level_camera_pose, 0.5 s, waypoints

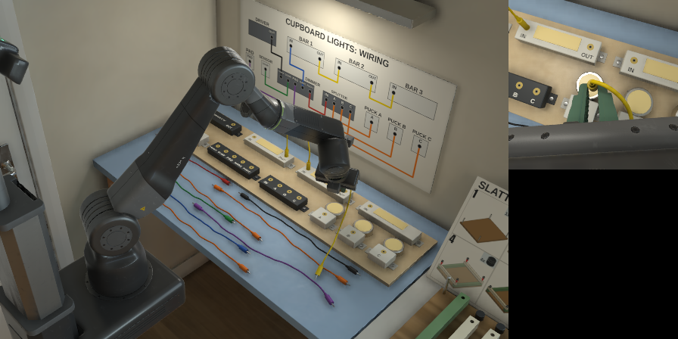R 257 1100 1337, 20 84 51, 92 0 -38, 11. Camera 1233, 1 61 79, 100 -1 0
R564775584520584551592500462011

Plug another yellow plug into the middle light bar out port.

R572786606520583552593500464000
